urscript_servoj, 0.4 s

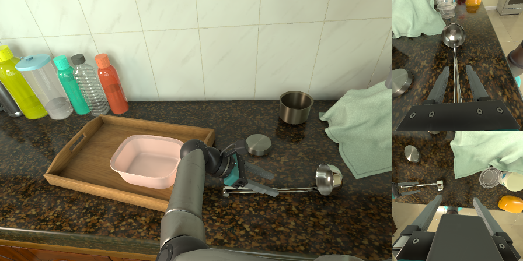R joints 110 16 -95 72 -72 97 -124, 462 -26 314, 0 0 -100, 0 -100 0, 80. L joints 20 47 -17 72 104 -83 89, 402 228 47, 10 -82 -57, -99 -12 0, 42. Torso joints 301. Camera -19 311 609, 73 17 -66, 14 -99 -10
servoj([1.9264, 0.2770, -1.6552, 1.2500, -1.2507, 1.6909, -2.1614]) # right
rq_move(0) # right
servoj([0.3410, 0.8133, -0.2974, 1.2627, 1.8232, -1.4515, 1.5575]) # left
rq_move(120) # left
set_torso([0.301])

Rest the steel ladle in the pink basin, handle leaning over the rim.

servoj([1.9261, 0.2767, -1.6553, 1.2486, -1.2504, 1.6914, -2.1624]) # right
servoj([0.3662, 0.7708, -0.3208, 1.1544, 1.7947, -1.4502, 1.4852]) # left
rq_move(213) # left
